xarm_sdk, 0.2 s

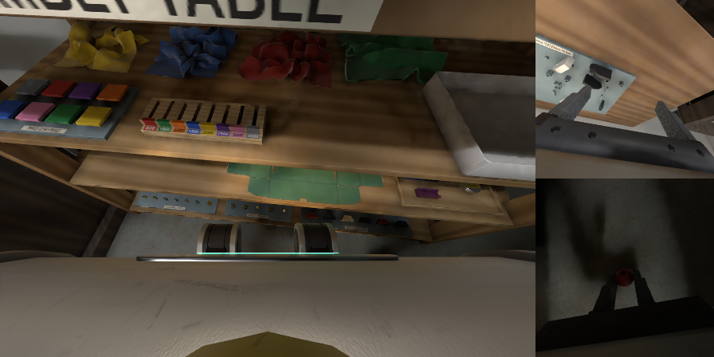R 102 -455 48, 6 -30 -95, -98 -19 0, 28. L 381 342 983, 44 16 -88, -19 98 8, 110. Base. Head 0 62. Camera 104 0 868, 47 0 -88, 0 -100 0
right.set_servo_cartesian([101.5, -454.6, 48.1, 179.9, -17.7, -79.0])
right.set_gripper_position(219)
left.set_servo_cartesian([380.6, 342.0, 982.7, 174.9, 27.7, -171.4])
left.set_gripper_position(850)
base.move(0.0, 0.0, 0.0)
head.move(-0.1, 61.9)

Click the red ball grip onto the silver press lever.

right.set_servo_cartesian([82.8, -463.0, 58.3, 179.2, -15.5, -80.8])
right.set_gripper_position(0)
left.set_servo_cartesian([380.7, 342.3, 982.5, 174.9, 27.7, -171.4])
